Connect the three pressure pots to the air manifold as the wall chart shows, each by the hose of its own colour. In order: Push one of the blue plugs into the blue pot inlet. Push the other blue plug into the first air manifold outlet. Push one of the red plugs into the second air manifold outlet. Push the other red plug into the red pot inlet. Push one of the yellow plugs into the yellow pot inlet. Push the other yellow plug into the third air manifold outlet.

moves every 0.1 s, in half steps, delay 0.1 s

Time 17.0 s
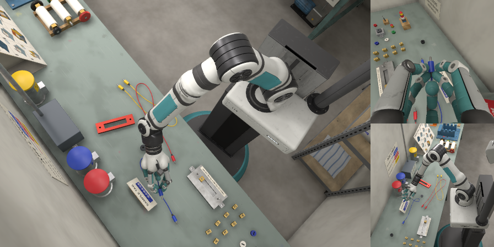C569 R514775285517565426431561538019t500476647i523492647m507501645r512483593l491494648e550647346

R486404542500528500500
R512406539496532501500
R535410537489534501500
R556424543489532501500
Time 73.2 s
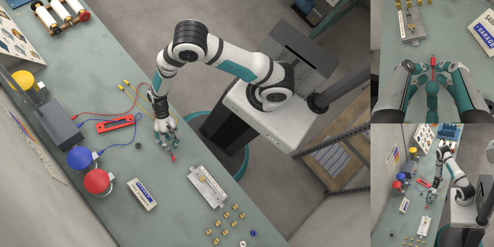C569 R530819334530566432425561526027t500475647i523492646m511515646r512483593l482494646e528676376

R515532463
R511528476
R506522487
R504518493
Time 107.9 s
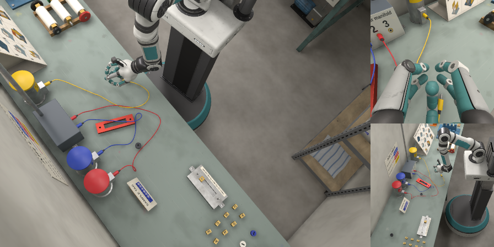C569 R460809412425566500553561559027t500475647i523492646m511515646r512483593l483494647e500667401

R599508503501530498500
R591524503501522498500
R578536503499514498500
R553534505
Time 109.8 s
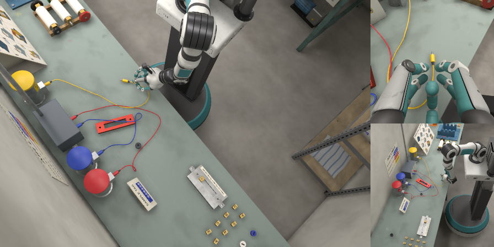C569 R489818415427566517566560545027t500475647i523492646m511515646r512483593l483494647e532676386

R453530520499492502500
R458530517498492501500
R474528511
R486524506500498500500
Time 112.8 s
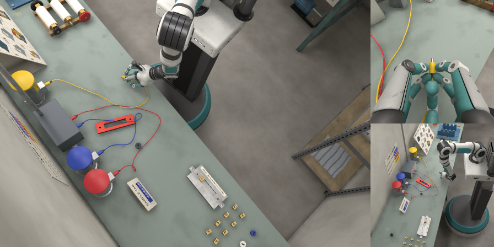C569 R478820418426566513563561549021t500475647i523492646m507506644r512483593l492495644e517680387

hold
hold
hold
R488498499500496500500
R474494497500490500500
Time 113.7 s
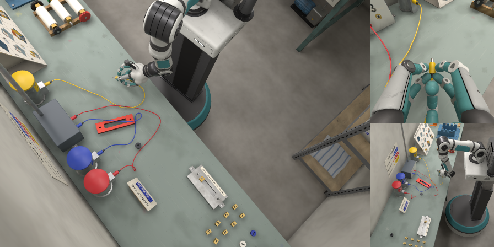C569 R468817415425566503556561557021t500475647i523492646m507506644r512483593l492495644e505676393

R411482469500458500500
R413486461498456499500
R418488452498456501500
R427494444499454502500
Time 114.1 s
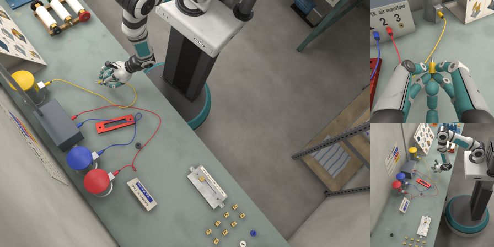C569 R449813407428567481536560571021t500475647i523492646m507506644r512483593l492495644e485671410

R434500433500454500500
R439506429498458499500
R446512433498466499500
R450516442500476500500
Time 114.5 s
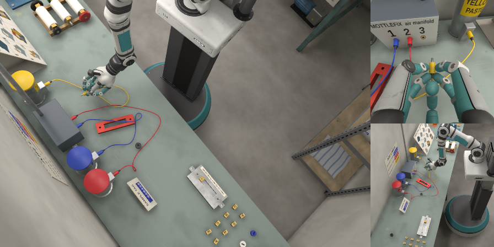C569 R434814392438566458511560579021t500475647i523492646m507506644r512483593l492495644e476670421

R457516454500488500500
R464514465498494499500
R472512473
R480510484
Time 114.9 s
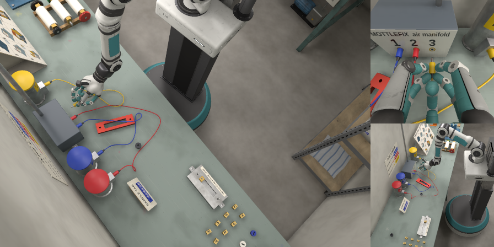C569 R424818381443566451502561580021t500475647i523492646m507506644r512483593l492495644e473675421

R491504493
hold
R500498500
hold
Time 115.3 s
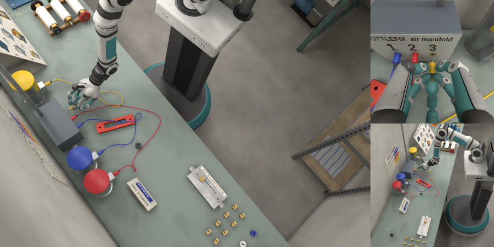C569 R421819379443566451502561579021t500475647i523492646m507506644r512483593l492495644e472677421

hold
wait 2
R498498499500502500500
R493496496500504500500
R491498493
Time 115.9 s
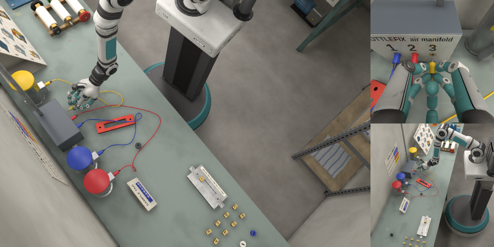C569 R421819378443566451502561579021t500475647i523492646m507506644r512483593l492495644e472678420

R490498491
R491496493
R491494495
R491494495
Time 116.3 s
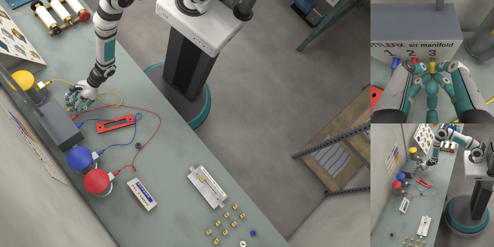C569 R418819376443566452503561579021t500475647i523492646m507506644r512483593l492495644e473678420

R490494493500500500500
R487494488
R483494487
R483492487
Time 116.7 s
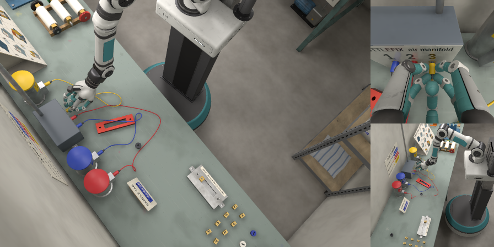C569 R417818375443567452503560580021t500475647i523492646m506507644r512483593l491497645e473678420

R480490484m493489492l512503493
R476488481m494488492
R478490483l513501493
R474486480m494488492l512502493
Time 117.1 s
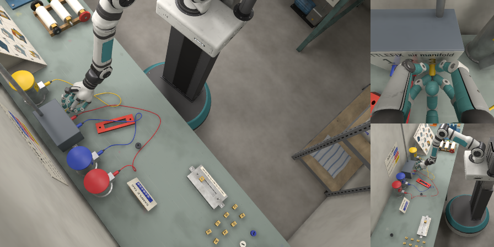C569 R415818374443567453504560580022t500475647i523492646m504510645r512483593l490500645e473677419

R471486477
R471488477
R472488480
R474488480t500499500i501500501
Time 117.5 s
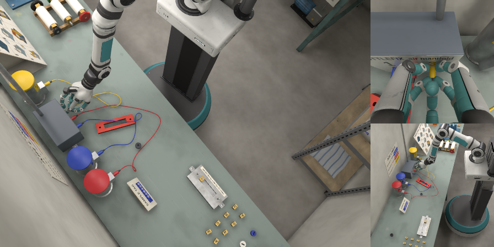C569 R414817373444568453505559580023t500477646i522492646m501514645r512483593l487504645e473677419

R476490481i502500502
R486496490t500498500i504499502
R496504499i505498503
R508510509i505497502
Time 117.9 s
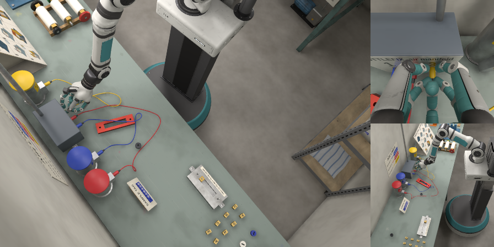C569 R415817373444568453504559580024t500476646i523493647m501515645r512483593l487504645e473677419

R515510513
R511506512t500500501i497501498
Rm491491493l509506494
Rl509508493
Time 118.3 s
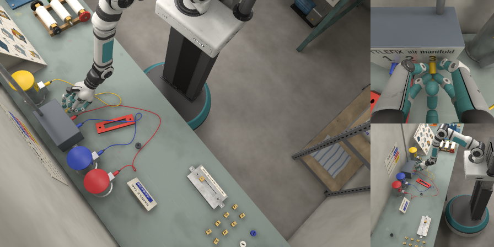C569 R416819374443566452503561580021t500475646i527491648m507506644r512483593l493496644e473678419

Rm490492492l510508493
Rm490491492l511507493
hold
Rm501502499l498499499
Rm505508501l491498501
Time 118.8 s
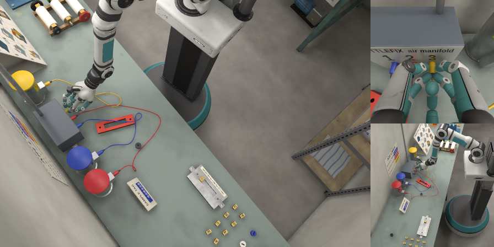C569 R416819375442566452503561579020t500475647i523492647m507505644r512483593l493495645e473678419

hold
Rm504508500l491499500
Rm503506501l493499501
Rm500503501l497500501
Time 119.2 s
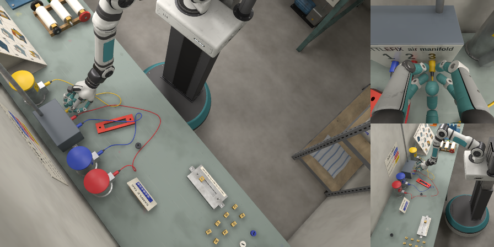C569 R417819375443566452503561579026t500475647i523492647m512513644r512483593l485493645e473678420

Rm499501502l499501502
hold
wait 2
R503490503
R505480505
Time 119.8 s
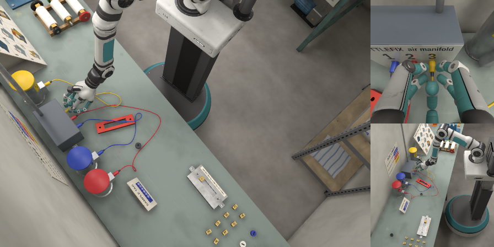C569 R417819375443566452503561580027t500475647i523492647m511515646r512483593l483494646e473678420

R512464510
R518452516
R524448519
R525452522
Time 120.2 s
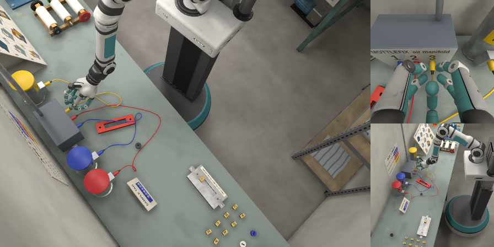C569 R419812377443566452503561580027t500475647i523492647m511515646r512483593l483494646e475671421

R520464518
R513480512
R507490506
R501496502
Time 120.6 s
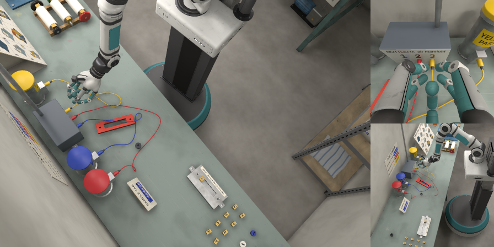C569 R424804381443566452503561579027t500475647i523492647m511515646r512483593l483494646e478663424

hold
hold
R508494509m503505500r493510527l495498500
R518486516t500497499i503499500m505508500r476533549l491497500
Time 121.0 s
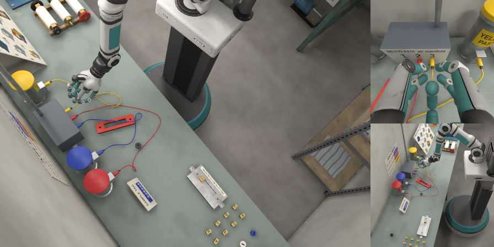C569 R424804381443566452503561580027t500475647i523492647m511515646r512483593l483494646e478663424

R532474528t500494499i506498500m507510500r470541549l488497500
R545466540t500490500i509497500m507510501r474536531l488496501
R550464543t500489501i511496500m507510501r481526512l488496501
R548464543t500488500i512496500m507510500r488517503l488496500
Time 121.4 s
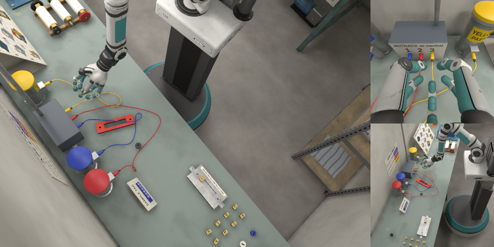C569 R432798388443566452503561580043t500468646i529490647m518525646r485520645l471490647e481657427

R534474533t500489500i512496500m507510500r491513501l488496500
R522484519t500489500i511496500m507510500r492511501l489496500
R510492509r495507500
Rt500496500
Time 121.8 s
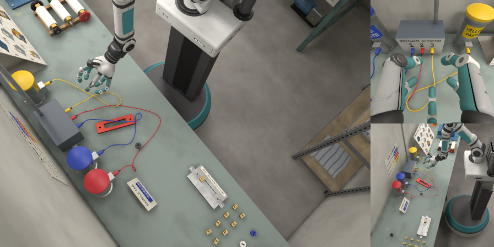C569 R438793393443566452503561579074t500455647i542486647m526536647r474536647l458486647e485651430

hold
Ri501500500
hold
hold
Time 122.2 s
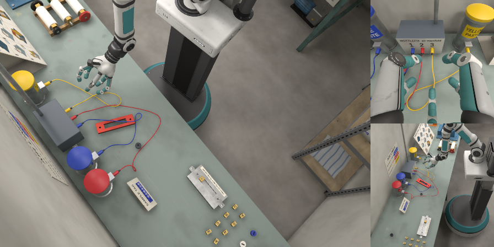C569 R438793393443566452503561580080t500452647i545485647m528539647r472539646l455485647e485651431

hold
hold
hold
hold
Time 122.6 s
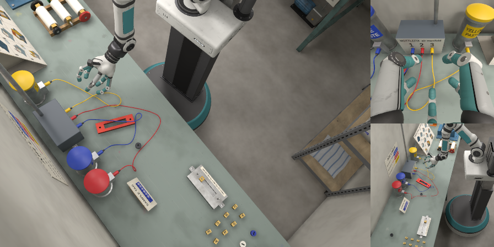C569 R438793393443566452503561580080t500452647i545485647m528539647r472539646l455485647e485651431

done
